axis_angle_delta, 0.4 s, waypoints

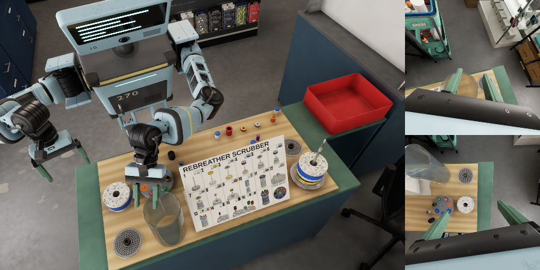R 456 -306 374, 25 4 -97, 15 -99 0, 110. L 655 -110 338, 56 -32 -77, -49 -87 0, 46. Base. Camera 1048 -54 1084, -59 21 -78, 39 92 -5

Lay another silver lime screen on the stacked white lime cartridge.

right position: 0.0 0.0 0.0
left position: 0.0 0.1 0.0
base: -1.6 -4.5 -2.7
